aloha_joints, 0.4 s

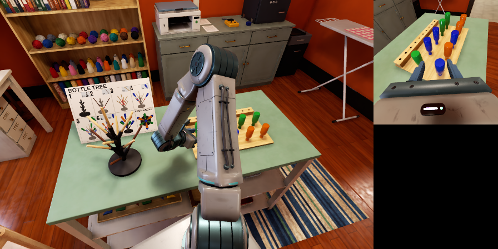R joints 32 47 33 131 73 -80 -16, 459 -203 138, 20 -84 -51, -97 -23 0, 56. Torso joints 553. Base. Head -28 46. Camera -22 111 788, 62 -33 -71, -47 -88 -1
[0.553, 0.823, 0.577, 2.280, 1.277, -1.389, -0.280, 0.51, 0.553, 0.000, 0.000, 0.000, -0.493, 0.802]

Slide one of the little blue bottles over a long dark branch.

[0.557, 0.838, 0.560, 2.280, 1.262, -1.391, -0.267, 0.51, 0.553, 0.000, 0.000, 0.000, -0.492, 0.802]
